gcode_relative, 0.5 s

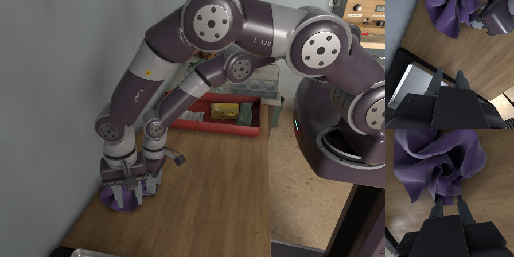R 541 119 801, 8 7 -99, 1 -100 -7, 36. L 527 282 915, 1 -1 -100, -88 -48 0, 35. Base. Camera 251 685 1419, 23 -81 -55, -97 -26 -2

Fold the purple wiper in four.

T1 G91 G1 X0.3 Y4.5 Z-3.6
